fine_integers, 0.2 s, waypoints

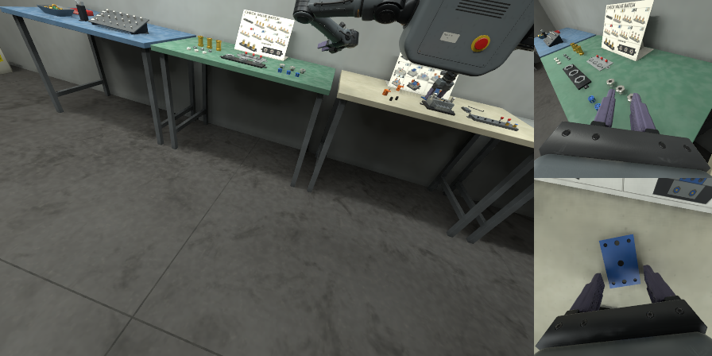R 692 -324 876, 20 7 -98, 33 -94 0, 70. L 497 476 1040, 57 72 -38, 66 -69 -32, 29. Base. Camera -1100 377 1232, 77 13 -63, 29 -94 16
69167,-32387,87576,-30477,-5179,-3194,6983,49652,47638,104039,-20960,-5940,-11821,2884,0,0,0

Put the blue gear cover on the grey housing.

69175,-32382,86845,-30482,-5178,-3196,6982,49625,47655,104038,-20960,-5938,-11818,2884,-3,-5,4
